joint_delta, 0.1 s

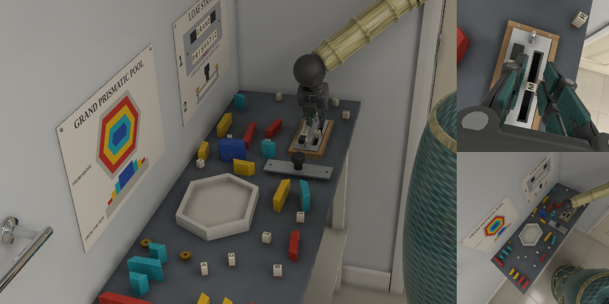R joints 130 41 43 122 -95 -81 -42, 665 -279 927, 21 -45 -87, -91 -41 0, 24. Torso joints 562. Base. Camera -259 1017 1791, 60 -60 -52, -73 -68 -5

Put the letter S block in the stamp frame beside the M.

R495455530453550480500510 T499 B500500500
